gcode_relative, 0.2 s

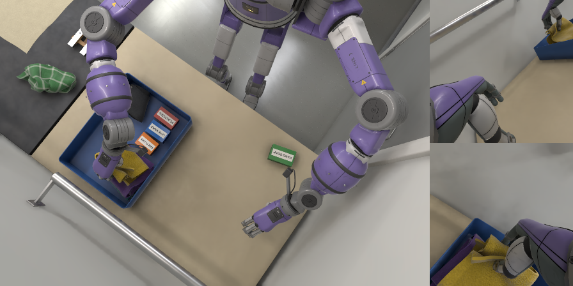R 656 -199 119, 0 0 -100, 96 -28 0, 14, tips 16 33 124, 21 63 125, 4 62 125, -12 62 121. L 620 270 126, 22 -14 -97, -81 52 -26, 66, tips 15 -6 124, 21 -87 125, 4 -87 125, -13 -87 122. Base. Camera 615 128 1302, -14 -6 -99, -40 92 0

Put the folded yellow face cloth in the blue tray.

T1 G91 G1 X3.0 Y-0.5 Z2.7 A0.0 B0.0 C0.0 S28.5
T1 M100 (thumb) -0.9 -4.4 -0.9
T1 M100 (index) 0.3 3.0 -0.6
T1 M100 (middle) 0.1 2.0 -0.7
T1 M100 (ring) 0.0 0.4 0.0
T2 G91 G1 X0.0 Y0.0 Z0.0 A0.0 B0.0 C0.0 S66.7
